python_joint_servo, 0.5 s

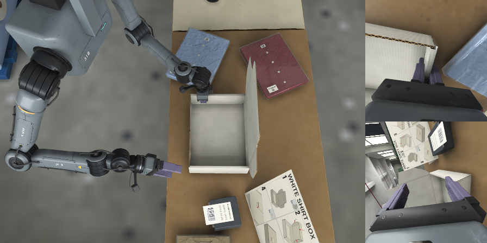R joints -24 38 1 122 -14 -25 -51, 487 -294 245, 88 23 -42, -41 -10 -91, 94. L joints 7 -1 -23 86 24 -91 19, 455 122 49, 4 1 -100, -34 94 0, 13. Torso joints 545. Base. Camera 717 -582 1603, -19 34 -92, 93 37 -5
right.servo_j([-0.413, 0.662, 0.016, 2.134, -0.243, -0.431, -0.895])
right.gripper.move(0.094)
left.servo_j([0.114, -0.017, -0.402, 1.499, 0.426, -1.581, 0.323])
left.gripper.move(0.013)
torso.move(0.545)
base.move(0.000, 0.000, 0.000)

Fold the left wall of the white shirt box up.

right.servo_j([-0.414, 0.662, 0.017, 2.135, -0.244, -0.431, -0.894])
left.servo_j([0.373, -0.108, -0.257, 1.138, 0.198, -1.488, 0.098])
left.gripper.move(0.001)
